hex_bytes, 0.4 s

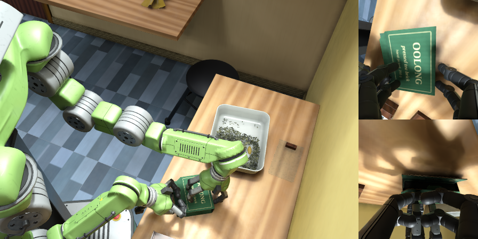R 2 1082 472, 62 76 21, -32 0 95, 0, tips 0 1 146, 18 11 108, -18 11 108, -18 -11 108. L 75 1081 499, -26 96 -3, 96 26 7, 70, tips 18 43 147, 18 -43 147, -18 -42 147, -18 42 147. Base. Camera 1907, 0 80 60, 100 0 0

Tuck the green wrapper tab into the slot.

800800800800800800FFF7F97F480380080080080080080080080080070D7F68347027F273070C80080080080080080080080080080080E7F3800800800
